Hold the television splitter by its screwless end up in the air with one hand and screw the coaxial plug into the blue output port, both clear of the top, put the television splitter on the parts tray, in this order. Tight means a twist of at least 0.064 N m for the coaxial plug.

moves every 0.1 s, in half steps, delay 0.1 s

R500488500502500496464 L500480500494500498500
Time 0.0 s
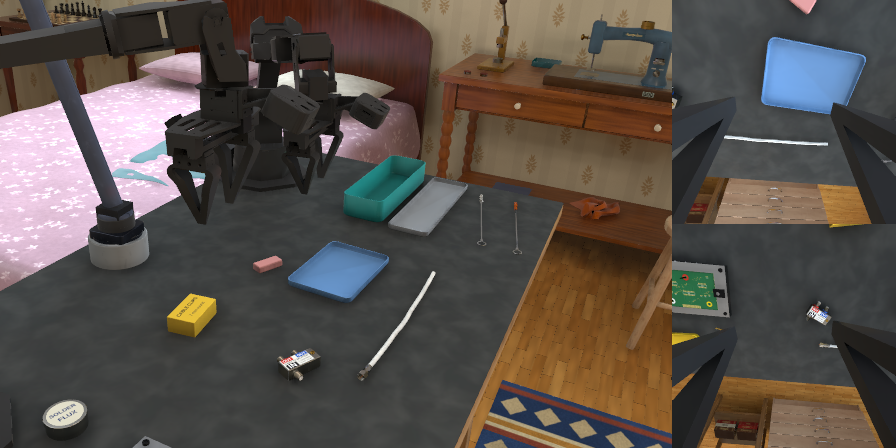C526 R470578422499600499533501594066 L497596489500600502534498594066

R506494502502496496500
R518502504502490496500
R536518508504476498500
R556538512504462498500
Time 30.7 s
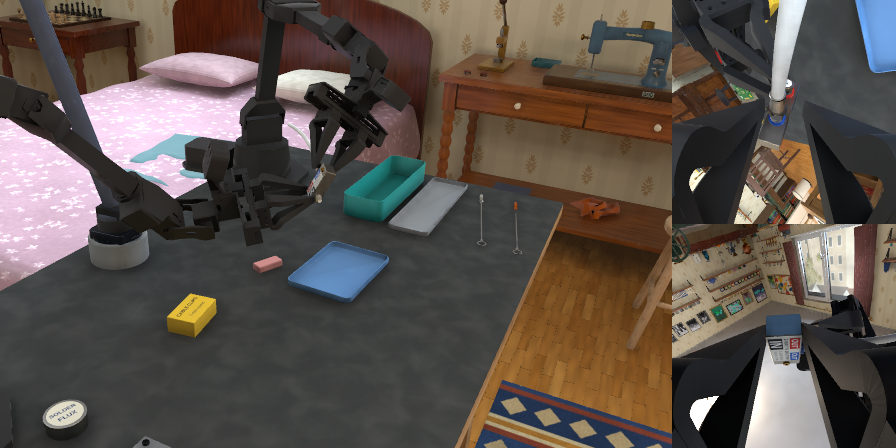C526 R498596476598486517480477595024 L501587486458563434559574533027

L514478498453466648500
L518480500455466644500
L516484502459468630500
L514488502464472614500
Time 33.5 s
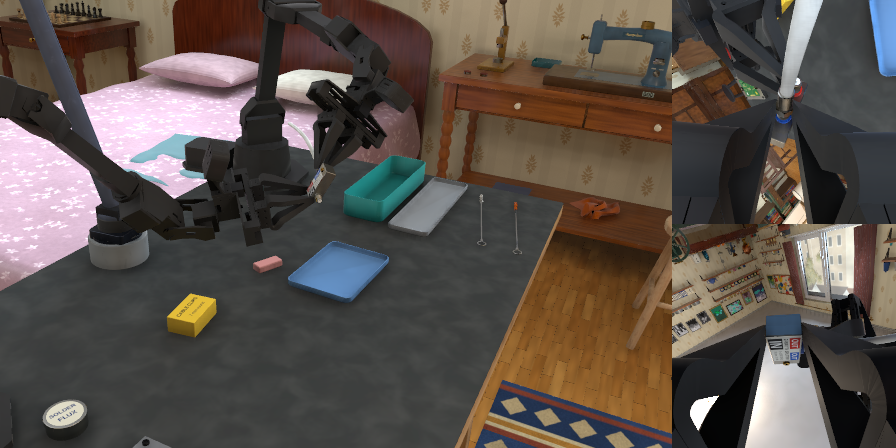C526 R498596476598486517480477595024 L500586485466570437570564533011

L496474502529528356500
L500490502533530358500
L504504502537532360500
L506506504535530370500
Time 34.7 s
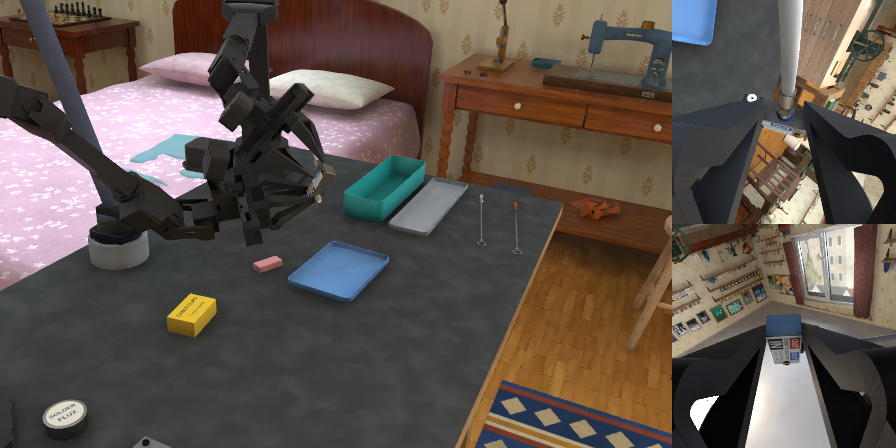C526 R498596476598486517480477595024 L500590486569562463567426502027

L504456500478492538500
L504444496466486574500
L502440494456478608500
L500450490453472632500
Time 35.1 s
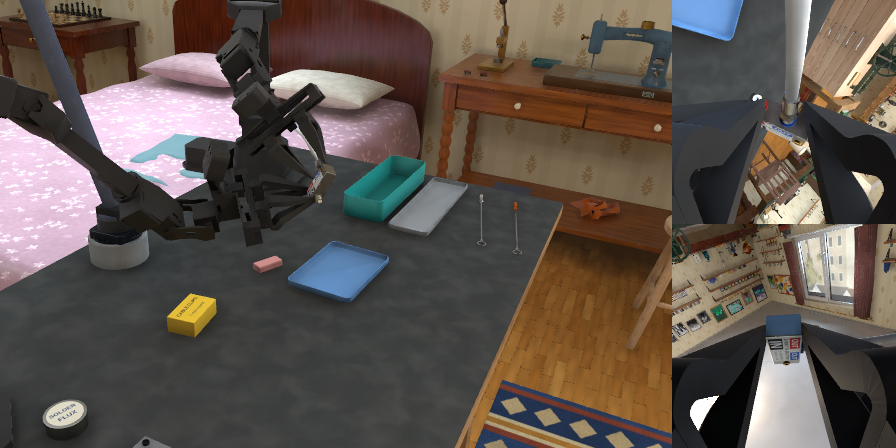C526 R498596476598486517480477595024 L500590486555575462583444509027

L502464490453468644500
L500468490453466648500
L498470492455466650500
L498470492455466650500
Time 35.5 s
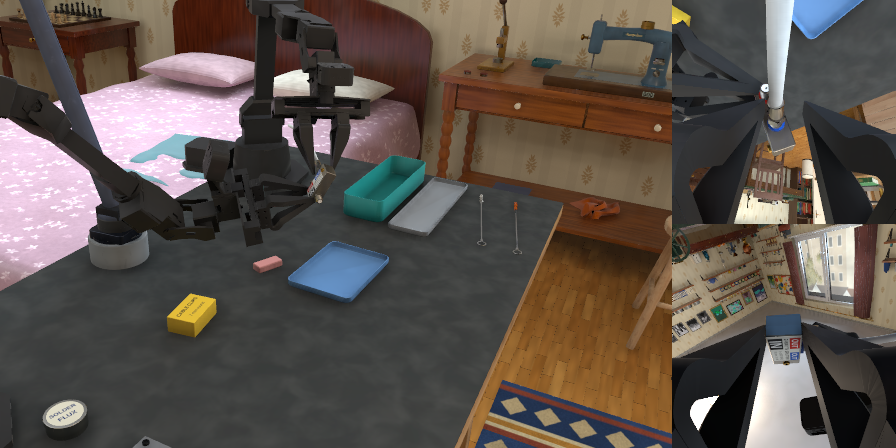C526 R498596476598486517480477595024 L501589486504588452596511528027

L502474494455468650500
L506476496455468648500
L510476496453466648500
L514478498455466648500
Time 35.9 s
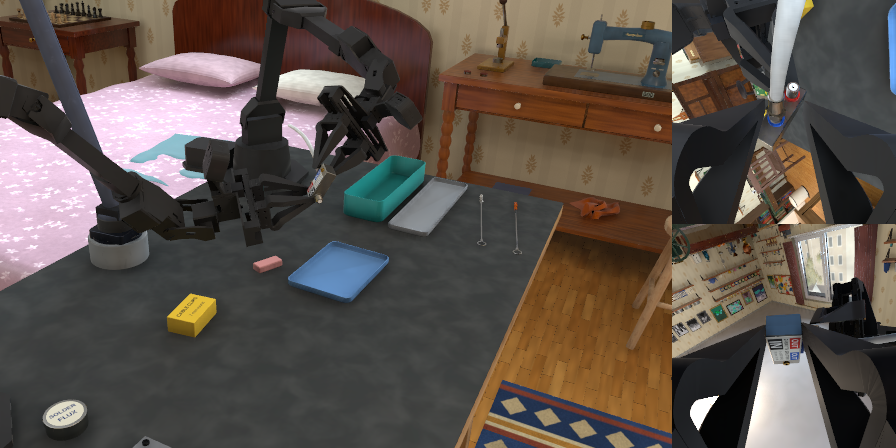C526 R498596476598486517480477595024 L501587485449548429541586530027

L516480500455466646500
L516484502459470632500
L514488502464472614500
L510490502472478586500
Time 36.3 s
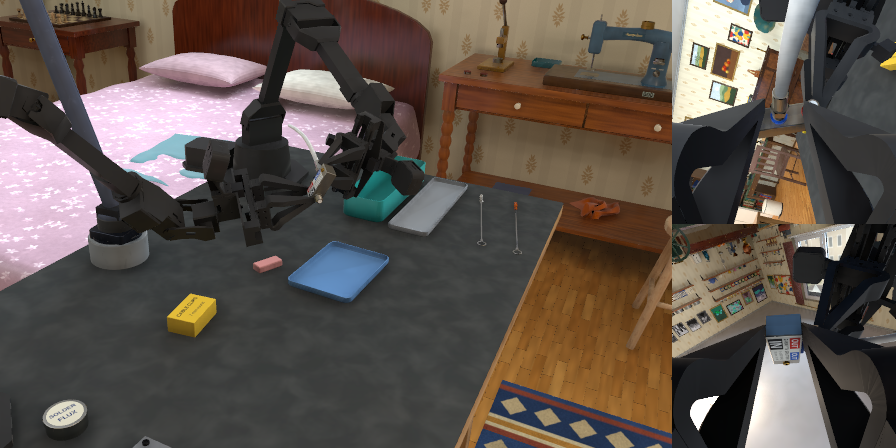C526 R498596476598486517480477595024 L503586485449489415463592511027

L504490502478486560500
L502490502486492534500
hold
hold
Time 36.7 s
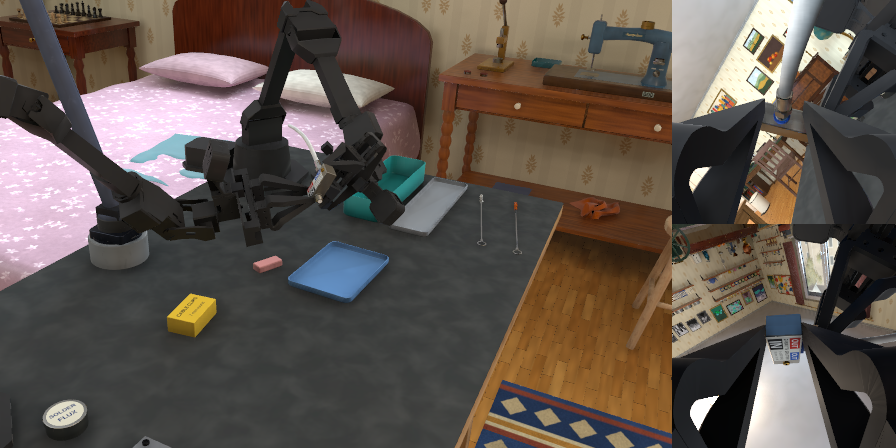C526 R498596476598486517480477595024 L504586485463466414435576498027

hold
L498492500498500502474
hold
hold
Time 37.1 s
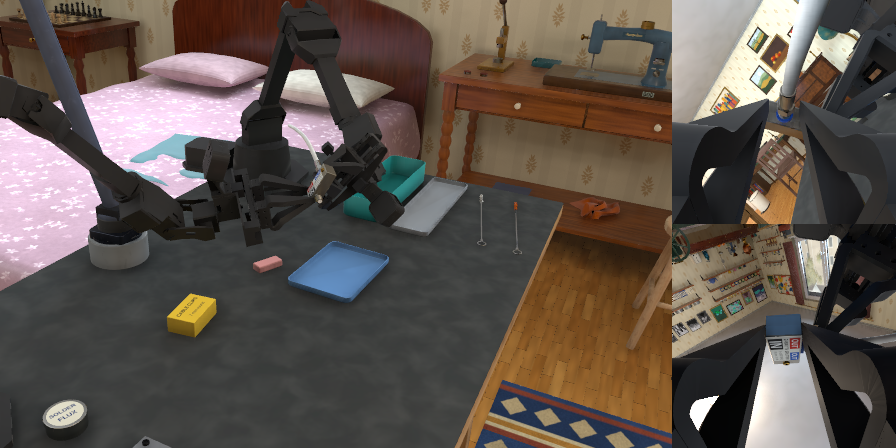C526 R498596476598486517480477595024 L504586486464465413434575498017

hold
L500488502496500498500
L500474502496500488500
L502460502496500474500
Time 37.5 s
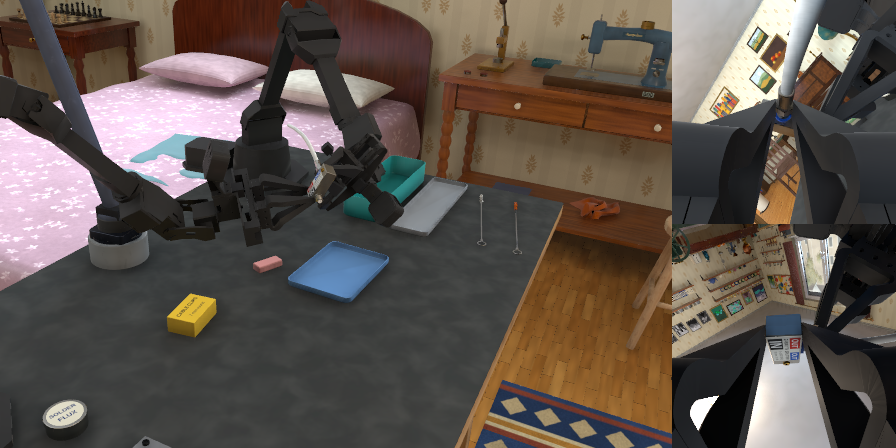C526 R498596476598486517480477595024 L504586486464465413433574498011

L500454502502504452500
L498452500510510428500
L494452498518516402500
L492452498524520380500
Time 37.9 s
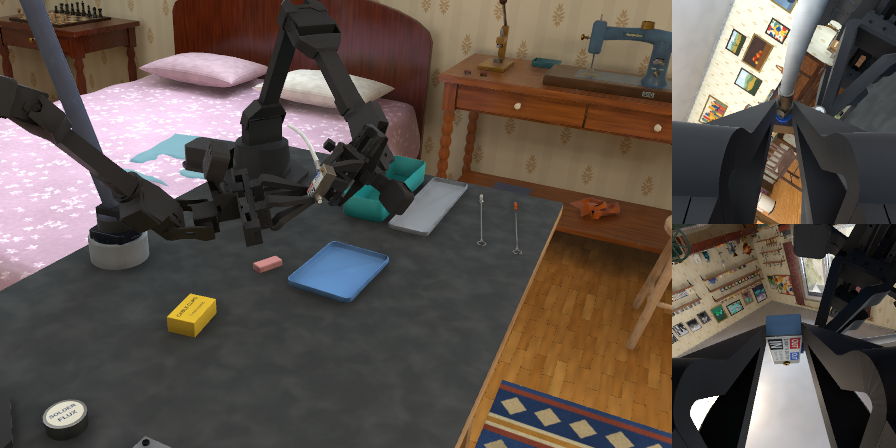C526 R498596476598486517480477595024 L504586485456476413447585503011

L486454498527524366500
L482456498529526358500
L482460498529528356500
L484462498529528356500
